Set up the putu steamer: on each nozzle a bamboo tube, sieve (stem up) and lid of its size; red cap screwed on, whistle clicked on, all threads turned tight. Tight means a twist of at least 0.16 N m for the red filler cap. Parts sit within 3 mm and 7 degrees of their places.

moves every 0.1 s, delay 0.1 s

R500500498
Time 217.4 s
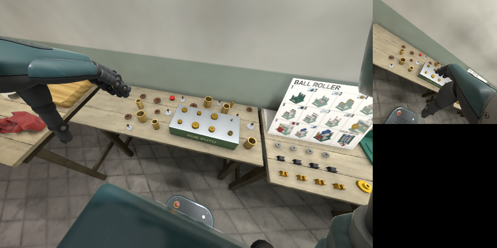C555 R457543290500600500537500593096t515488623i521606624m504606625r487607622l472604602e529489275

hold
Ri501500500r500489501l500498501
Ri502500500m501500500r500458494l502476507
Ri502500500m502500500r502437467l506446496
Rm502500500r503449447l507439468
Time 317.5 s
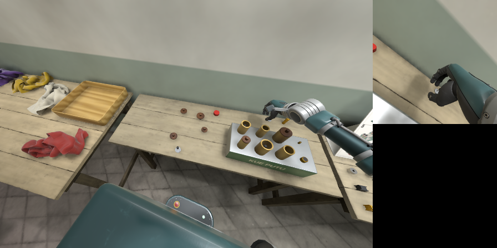C555 R609630353504599513518487597023t515528625i524566625m506565625r490540566l479539560e617569244

R538522521505505498500
R532515517504504499500
R519507511502503499500
R507502504
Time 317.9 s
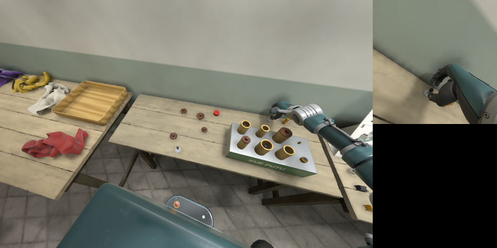C555 R626640362507598518525481595023t515528625i524566625m506565625r490540566l479539560e614574251

Rm500504501
Rm500505501
Rm500506502
Rm500507502
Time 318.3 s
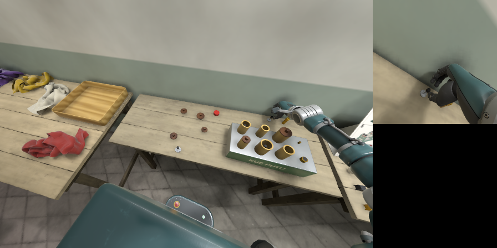C555 R628641363508598519526479594022t515528625i524566625m506562625r490540566l479539560e613574253

hold
Rm500507501
hold
R498502502500500501500m500507501
R498507503t500503500i500499500m500503501
R498512503499500502500t500506500i500495500m500496500
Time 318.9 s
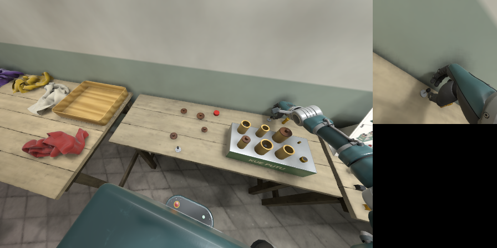C555 R629641364508597521526478594022t515528625i524566625m506564625r490540566l479539560e614575253

R497514503t500506500m500495500
R496510502t500506500i500495500m500495500
R496505500t500506500i500495500m500495500
Rt500506500i500495500m500495500
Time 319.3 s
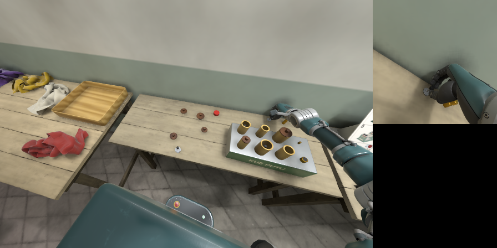C555 R629646364507598520526479594009t515535625i524560625m506557625r490540566l479539560e612577253

Rt500506500i500495500m500495500
Rt501503498i499498499m500500499
Rt501507497i499496498m500499498r500500499l500500499
Rt501512495i498495497m500497497r500500497l501500497
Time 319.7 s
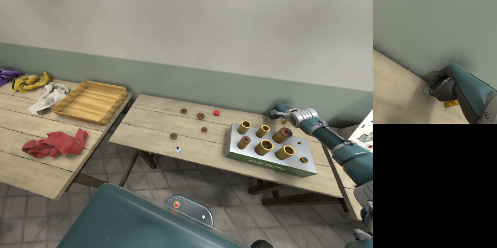C555 R628646364507598519526480594004t515537625i524558626m506554625r490540566l479539560e612577254

Rt501511496
Rt501507498i499495499m500498500r500500497l501500497
R497498499r500500497l500500497
hold
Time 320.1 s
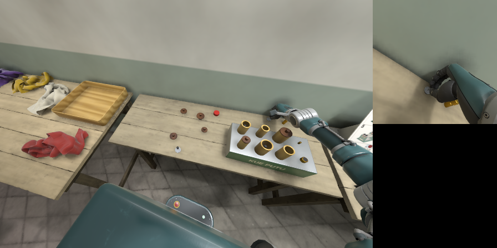C555 R628646364506598519526480594003t515539624i524558626m506554625r490540562l479539556e612577254

Rt501508498m499497499r500500497l500500498
Ri498494498r500500497l501501498
hold
R498496498
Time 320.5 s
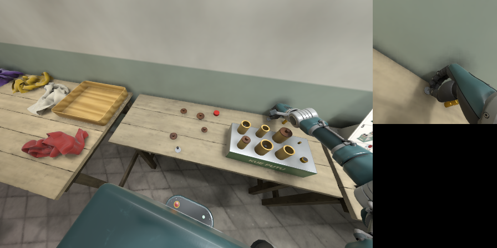C555 R628646364506598519526480594002t514539624i524558626m506552625r491540559l479540553e612577253

R495485495r499501499l500501499
R491473491499499500500
R482464483498498500500
R475462476497498500500m501499499r500501499l500501499
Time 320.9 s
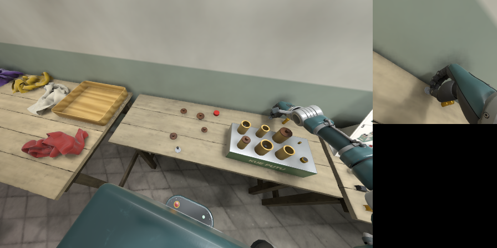C555 R624637360506598518525481595002t514539624i524558626m506552625r490541558l479541552e615573248

R470463472496498500500t502509497i499493497e512481476
R469464471496497500500t502510496i499492497m500498499r500501499l500501499e511479476
R468465470496497501500t502511496r500501499
R468467469496497501500
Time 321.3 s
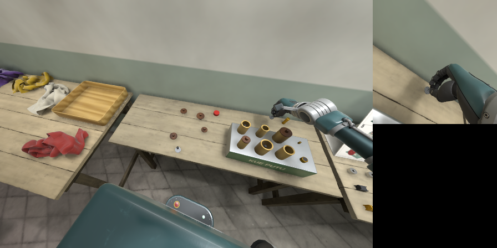C555 R614624350506599515522484596001t514539624i524558626m506552624r490542557l478542551e619567241

R467467468496497501500i498492497r500501499
R466469468496497501500
R466470468496497501500
R467474469496498501500
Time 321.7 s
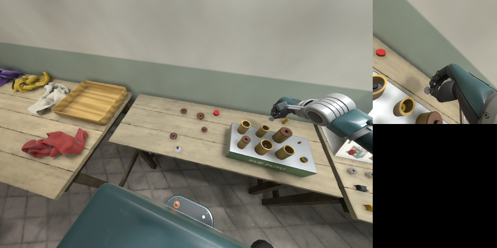C555 R599609336504599510518490598000t514539624i524558625m506552624r490543556l478542551e622560230

R472481473497498500500
R479488480
R488495490498499501500t502509497m500499500
Rt502506498i498493497m500501500
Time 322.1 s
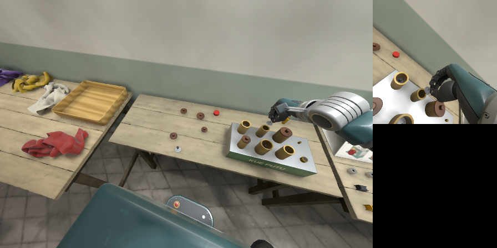C555 R591603328504600507517492598000t514539624i524558625m506552624r490543556l478542551e622558227

Ri498493498
Rt502507498
R498499499
hold
